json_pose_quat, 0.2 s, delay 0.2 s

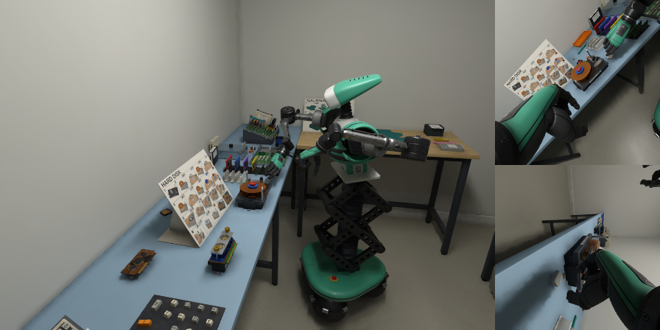R 478 59 59, 70 1 -71, -1 100 0, 25, tips 15 19 124, 15 74 125, 6 44 75, -10 40 66, -21 39 60. L 330 403 224, -1 0 -100, -87 50 1, 21, tips 15 -22 125, 15 -72 126, 7 -43 74, -10 -40 66, -21 -39 60. Base. Camera 619 1650 762, -2 -93 -37, -100 3 -2
{"right": {"position": [0.478, 0.059, 0.059], "rotation": [0.380, -0.006, 0.925, 0.003], "gripper": 0.025, "thumb": [0.015, 0.019, 0.124], "index": [0.015, 0.074, 0.125], "middle": [0.006, 0.044, 0.075], "ring": [-0.010, 0.040, 0.066], "little": [-0.021, 0.039, 0.060]}, "left": {"position": [0.330, 0.403, 0.224], "rotation": [0.005, 0.500, -0.866, 0.000], "gripper": 0.021, "thumb": [0.015, -0.022, 0.125], "index": [0.015, -0.072, 0.126], "middle": [0.007, -0.043, 0.074], "ring": [-0.010, -0.040, 0.066], "little": [-0.021, -0.039, 0.060]}, "base": [0.000, 0.000, 0.000]}

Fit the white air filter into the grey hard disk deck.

{"right": {"position": [0.478, 0.059, 0.054], "rotation": [0.380, -0.008, 0.925, 0.006], "middle": [0.007, 0.043, 0.074]}, "left": {"little": [-0.021, -0.039, 0.059]}}
